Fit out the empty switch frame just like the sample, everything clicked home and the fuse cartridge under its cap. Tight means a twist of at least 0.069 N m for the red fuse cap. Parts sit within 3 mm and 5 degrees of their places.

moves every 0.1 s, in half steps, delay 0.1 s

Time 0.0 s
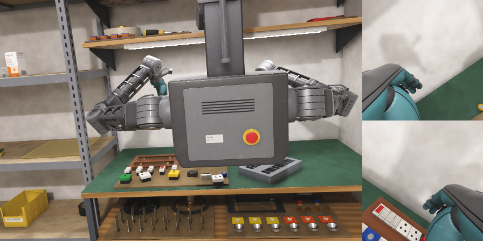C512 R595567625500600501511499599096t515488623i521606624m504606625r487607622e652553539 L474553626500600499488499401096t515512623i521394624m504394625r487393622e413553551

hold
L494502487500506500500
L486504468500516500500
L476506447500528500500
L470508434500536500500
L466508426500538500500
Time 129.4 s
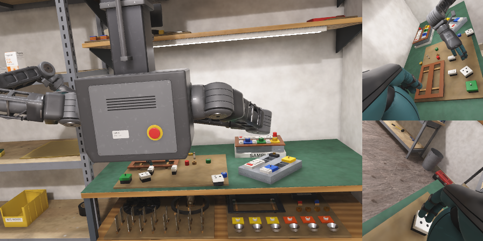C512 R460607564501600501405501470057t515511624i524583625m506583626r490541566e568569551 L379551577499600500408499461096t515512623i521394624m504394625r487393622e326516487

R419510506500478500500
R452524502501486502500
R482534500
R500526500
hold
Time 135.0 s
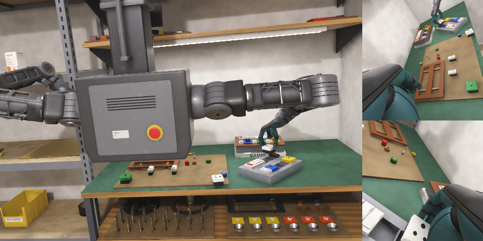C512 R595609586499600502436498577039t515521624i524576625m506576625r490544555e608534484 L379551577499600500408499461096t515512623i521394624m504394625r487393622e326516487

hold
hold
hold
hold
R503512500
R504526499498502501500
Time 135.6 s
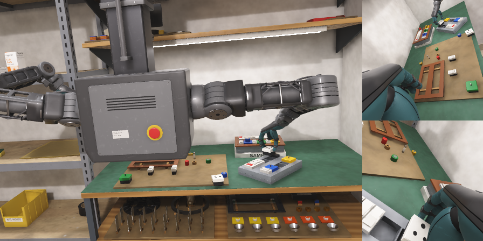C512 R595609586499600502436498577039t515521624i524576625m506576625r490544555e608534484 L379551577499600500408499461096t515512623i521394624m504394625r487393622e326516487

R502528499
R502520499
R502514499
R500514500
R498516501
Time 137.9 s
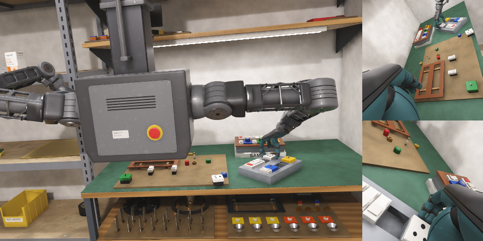C512 R595618586499600501437498578054t515512624i524581625m506581625r490541564e608537486 L379551577499600500408499461096t515512623i521394624m504394625r487393622e326516487

R500482500
R500482500
R500484500r500500501
R498488501
R500492503499500498500t500506500i500494500m500495500
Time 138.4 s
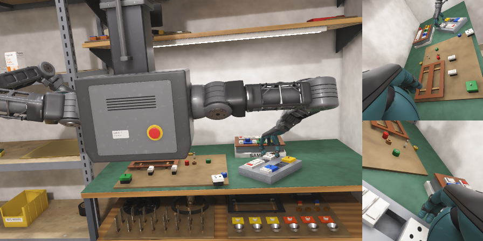C512 R595615586499600501437499578054t515512624i524581625m506581625r490540566e608536485 L379551577499600500408499461096t515512623i521394624m504394625r487393622e326516487

R500496503t500512500i500488500m500489500
R500496503t500512500i500488500m500488500
Rt500511500i500488500m500489500
Rt500510500i500495500m500490500
R498502501499500498500t500503500i500495500m500496500
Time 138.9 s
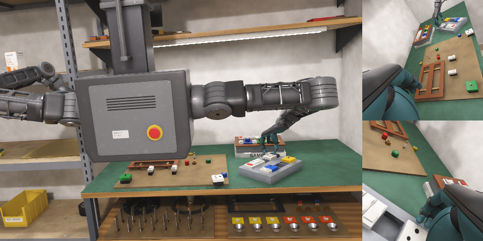C512 R595613586500600500437499578029t515524624i524568625m506569625r490540566e608536485 L379551577499600500408499461096t515512623i521394624m504394625r487393622e326516487

R498506501t500504500i500496500m500496500
R499514498t501503499r500500499
R500522497t502514496i499493498m500493498r500500497
R499526493t500504499i500498499m500498499r500500499
R498534488t501509498i499495499m500496499r500500498
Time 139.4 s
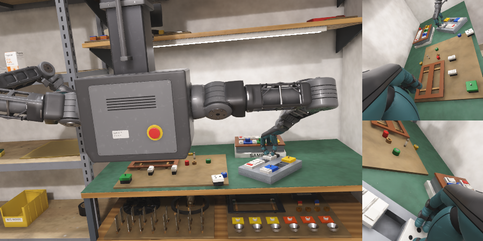C512 R595615587500600500437500578010t516536623i524561625m506560624r490540565e608536486 L379551577499600500408499461096t515512623i521394624m504394625r487393622e326516487

R499542483m500498499r500500497
R499550480t500506498i499495499
R499552480t500505499i499496500r500500497
Rt500502500i499498500m500501501r500500497
Rt500501500
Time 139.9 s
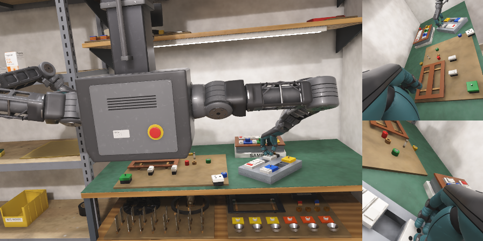C512 R595616587499600502437498578006t516537622i524560624m506557623r490540561e608536485 L379551578499600500408500461096t515512623i521394624m504394625r487393622e326515487

Rt499500500i500499500m500502501r500501497
R497550481t499499501r500501499
R498536486t499497502i500500501m500503501r500500501
R498522491t499493502i500503501m500505501r500499505
R499508496t499490502i500504501m500506501r500498506
R502496499t499489502i500505501m500506501r500499506
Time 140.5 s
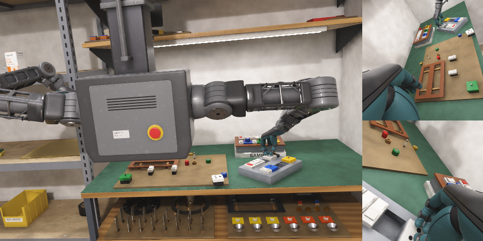C512 R595616587499600501437499578009t516537623i524561624m506561624r490540561e608536486 L379551577499600500408499461096t515512623i521394624m504394625r487393622e326516487

R503476500t499489502i500506501m500506501r500500504
R501456502m500503501
R501452502t500499500i500501500m500501500
R500460500i500499500m500499500
R500476500t500502500
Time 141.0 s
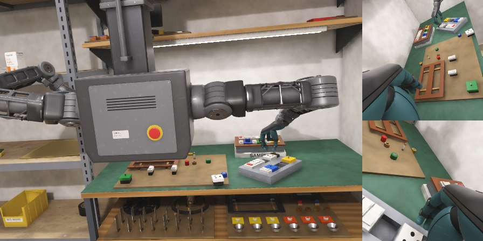C512 R595609587500600500437500578026t515526625i524567625m506567625r490540566e608534484 L379551577499600500408499461096t515512623i521394624m504394625r487393622e326516487

R500492500
hold
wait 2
Rt500496501i500506502m500496498
Rt500484502i498519503m499484486
Rt500470501i495531501m499479469
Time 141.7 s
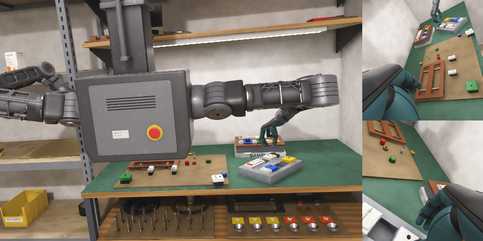C512 R595605587500600500437500578024t515527625i524567626m506565625r490540566e608534484 L379551577499600500408499461096t515512623i521394624m504394625r487393622e326516487

Rt500466498i495532497m500482460
Rt500475496i494521495m501492468
Rm501499480
Ri497504498
Rm500501496
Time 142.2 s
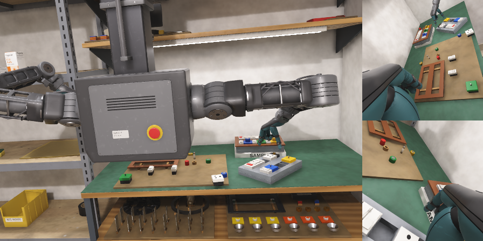C512 R595606587500600500437500578068t515489623i516602625m506543577r490540566e608534484 L379551577499600500408499461096t515512623i521394624m504394625r487393622e326516487

Rm500500498
R500498500i500504499m500500499
R500482500
R498460501500498500500i500503499
R482454500500488500500
R461464497500476500500t500506501i499497501
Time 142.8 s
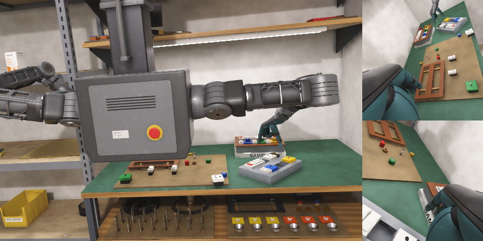C512 R595602587500600500437500577071t515488623i515605624m506543574r490540566e608533483 L379551577499600500408499461096t515512623i521394624m504394625r487393622e326516487

R444482495500468500500t500517502i499489502
R436498496498464501500t500516501i500489501
R435506498498462501500t500513500i500487500
R436506496501462502500t500509500i500490500
R438504495501462502500t500505500i500497500
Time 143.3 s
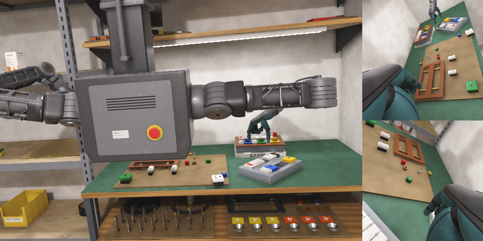C512 R581597586500600500418501557048t515505624i515593625m506543574r490540566e608536487 L379551577499600500408499461096t515512623i521394624m504394625r487393622e326516487

R435506495500462500500t501520499i501484500m500500498r500500498
R435506498500462500500t500502500i500499500m501500500r500500499
R436506496498462501500t501514498i501485499m500500499r500500498
R438506495498462501500t500492500i500503500m500500501r500500501
R435506495500462500500
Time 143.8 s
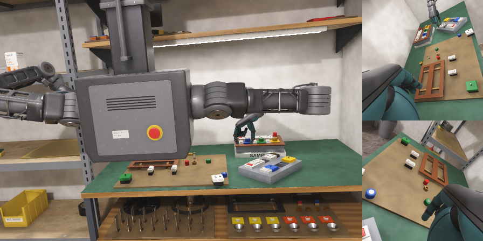C512 R564599585500600500403500525030t515517624i515581626m507543574r490540565e607543496 L379551577499600500408499461096t515512623i521394624m504394625r487393622e326516487

R435506495500462500500
R436506496500462500500
R436506496500464500500
R436506496500464500500e482526550
R435506495498462501500e480522551
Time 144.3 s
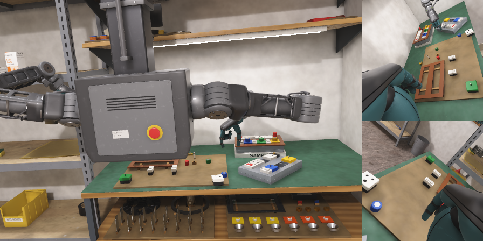C512 R548600584501600500400501491037t515511624i515583626m506543574r490540566e604551507 L379551577499600500408499461096t515512623i521394624m504394625r487393622e326516487

R436506496498462501500
R436506496500462500500
R436506496500462500500
R435506495500462500500
R436504496500462500500
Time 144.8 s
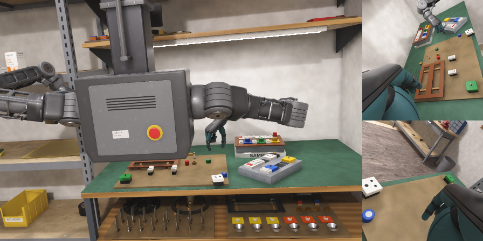C512 R531602583500600500410501457037t515511624i515583626m506543574r490540566e598558522 L379551577499600500408499461096t515512623i521394624m504394625r487393622e326516487

R438504495500462500500
R437506494500464500500
R435506495498464501500
R436506496498462501500
R436506496500462500500e448508553
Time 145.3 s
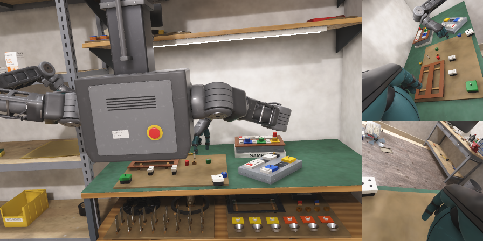C512 R514604582500600500430500429037t515511624i515583626m506543574r490540566e586564536 L379551577499600500408499461096t515512623i521394624m504394625r487393622e326516487

R436506496500462500500e446504551
R435506495500462500500
R435506495501464502500
R435506495501464502500e442488546
R438506495500462500500e442472549
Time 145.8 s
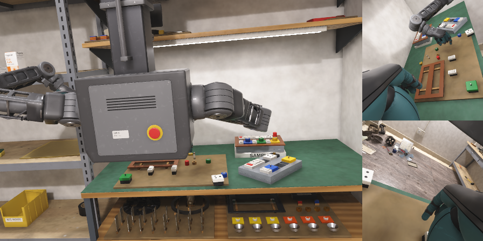C512 R495605581500600500461500408037t515511624i515583626m506543574r490540566e568565552 L379551577499600500408499461096t515512623i521394624m504394625r487393622e326516487

R439508497500462500500e441464548
R442514497500466500500e439480539
R459524498500476500500e454500520
R482534497e478510505
R499528498e496508498
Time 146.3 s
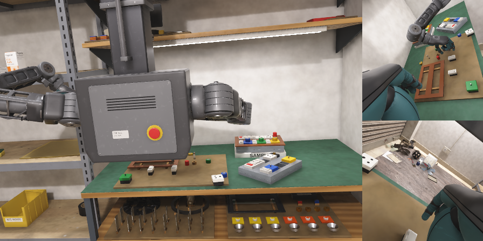C512 R481610580500600500489500401037t515511624i515583626m506543574r490540566e556562560 L379551577499600500408499461096t515512623i521394624m504394625r487393622e326516487

Re500506497
R500502500
hold
R500502500
R500516500501498502500
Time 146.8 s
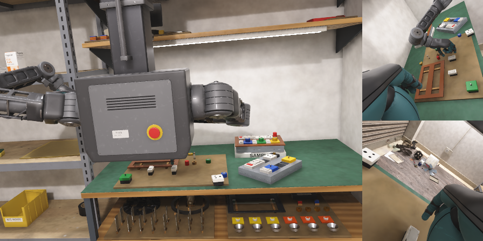C512 R481612580500600500489500401037t515511624i515583626m506543574r490540566e556562560 L379551577499600500408499461096t515512623i521394624m504394625r487393622e326515487

R499534498
R497542497
R499540498
R500526500
hold
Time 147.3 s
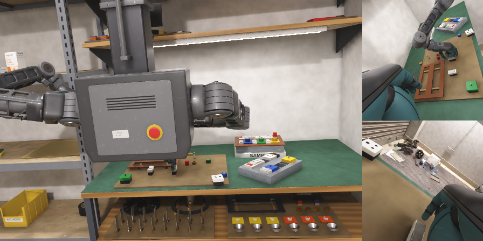C512 R481620580500600500490500401037t515511624i515583626m506543574r490540566e555566559 L379551577499600500408499461096t515512623i521394624m504394625r487393622e326515487

R500500500
R500500500t500505500i500497500
Rt500506500i500489500
Rt500506500
Rt500504500i500495500
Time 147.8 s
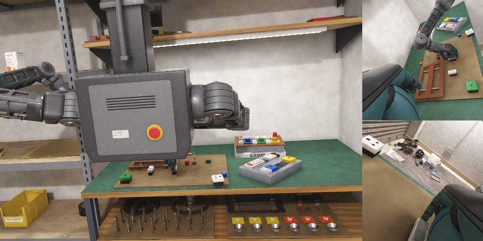C512 R481621580500600501490501401029t515515624i515576626m506543574r490540566e555566559 L379551577499600500408499461096t515512623i521394624m504394625r487393622e326515487

Rt500499500i500498500
Rt500513498i501485497m500500499r500500499
Rt502530493i504469490m500500497r500500497
Rt504541486i506461483
R500498500t504537488i505466486m500500497r500500497
R500482500t503534490i504468488m500500497r500500497
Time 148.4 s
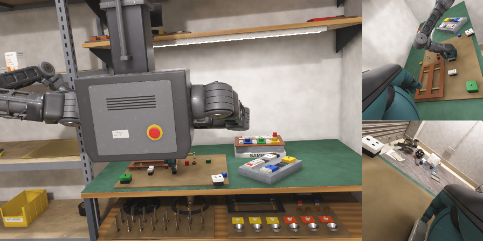C512 R481621580500600501490501401024t515518624i515571625m506544571r490540563e555566559 L379551577499600500408499461096t515512623i521394624m504394625r487393622e326515487

R503460500t503529492i504472491m500500497
R520452499500510500500t502524495i504477494m500500497r500500497
R543458498500522500500t501517497i503483496m500500497r500500497
R561472495500532500500t501512498i501487497m500500497e572486470
R569486494498536501500t501509499i500490498m500500497r500501498e578490459
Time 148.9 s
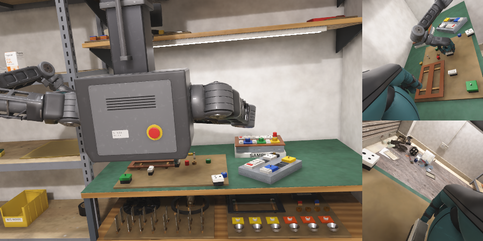C512 R487612579500600501479501402025t515517624i516572626m506544567r490540559e561564557 L379551577499600500408499461096t515512623i521394624m504394625r487393622e326515487

R571494494498538501500t501508499i501492499m500500497e579492451
R570496493500538500500t500510499i501491499m500501498r500501499e575492446
R570496493499538498500t500514498i501488498r500501499e570492443
R570496496497538500500t501515498i502486497m500501499e566488441
R570496496498538501500t501512498i502487497r500501499e563484438
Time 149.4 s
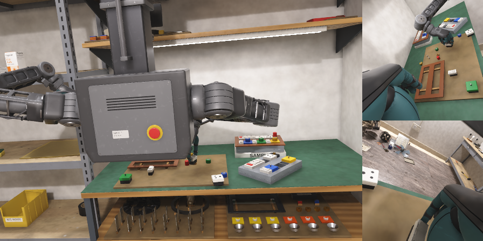C512 R507610577500600500444500417026t515517625i515572626m506545563r490542557e584560541 L379551577499600500408499461096t515512623i521394624m504394625r487393622e326516487

R570496496500536500500t501510499i501489498r500501499e561480435
R571496494500536500500
R570496496500538500500t501512498
R570496496500538500500
R570496493500538500500t501512498
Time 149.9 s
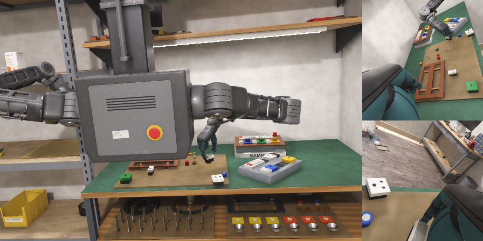C512 R526609576499600501419500441026t515517624i515572626m506545563r490543556e598555523 L379551577499600500408499461096t515512623i521394624m504394625r487393622e326516487

R570496493500538500500t501510499
R571496494500538500500
R570496496500536500500t500510499i501490498
R570496496500536500500
R570496496500538500500t500509498
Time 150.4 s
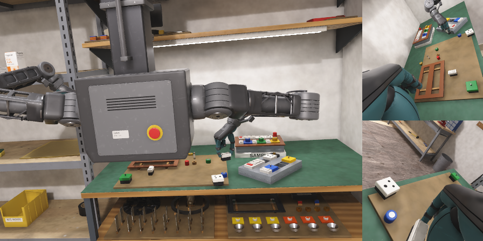C512 R543608574499600501405500468027t515517625i514572626m506545563r490543556e604549508 L379551577499600500408499461096t515512623i521394624m504394625r487393622e326516487

R571494494500538500500i502491498
R570494493500538500500
R570496493500538500500t500514498i502488498
R570496496500538500500t501520497i502483496
R570496496500538500500t502525495i503477494
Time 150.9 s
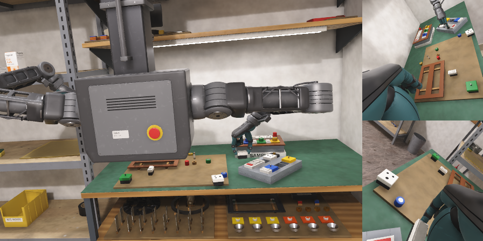C512 R561607572499600501400499503026t515517624i515572626m506545563r490543556e608540492 L379551577499600500408499461096t515512623i521394624m504394625r487393622e326516487

R570496496500538500500t502523495i503477494
R571496494500538500500t502520496i503479495
R570496493500536500500t502518496i502481495
R570496493500536500500t501517497i501483496
R570496496502538499500t501515497i501484496
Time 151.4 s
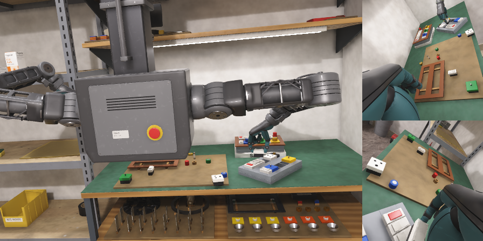C512 R582605570499600501408499540026t515518624i515572626m506545563r490543556e607531479 L379551577499600500408499461096t515512623i521394624m504394625r487393622e326516487

R570496496502538499500t501515498i501485497
R571496494500538500500t501514498i502486497e495490473
R570496493500538500500e494490471
R567498495502536499500t501513498i502487497
R563506494499534498500
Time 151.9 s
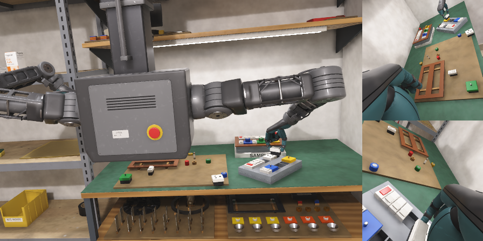C512 R599604569500600502425498567026t515517624i515572626m506545563r490543556e606527472 L379551577499600500408499461096t515512623i521394624m504394625r487393622e326515487

R544518496500524500500
R520532499500512500500t501515498i501486497
R504528499t502517497i502485496
hold
Rt502516498i502485497
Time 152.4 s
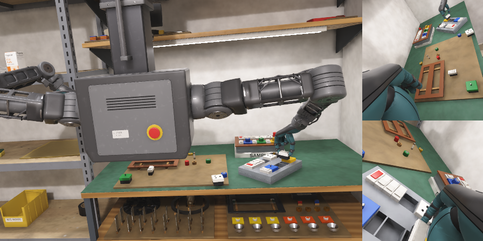C512 R606610568500600502436498577026t515517624i515572625m506545563r490543556e606527471 L379551577499600500408499461096t515512623i521394624m504394625r487393622e326515487

Rt502519496i502483496
Rt502522496i502480495
Rt501520496
R498504501t501518496i502481495
R498518504499502498500t501517497i502482496
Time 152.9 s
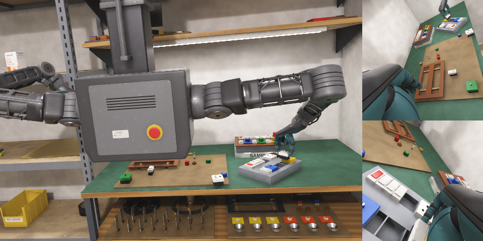C512 R606610568500600502436498577026t515518624i515572625m506545563r490543556e606526471 L379551577499600500408499461096t515512623i521394624m504394625r487393622e326515487

R498526504497502500500i502483496
R498524501t501516497
R500516500i502484496
R500514500
R500514500
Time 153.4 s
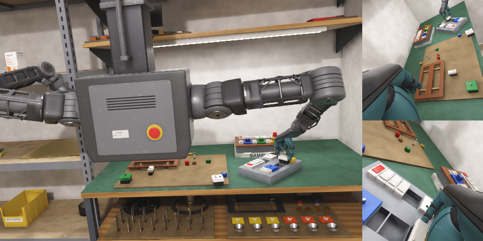C512 R606615569500600501436499577026t515517624i515572625m506545563r490543556e606528474 L379551577499600500408499461096t515512623i521394624m504394625r487393622e326515487

R499520498t501517497i502483497
R499522498t501522495i503481495
R499516498t501524495i503479495
Rt501521496i503480495
hold
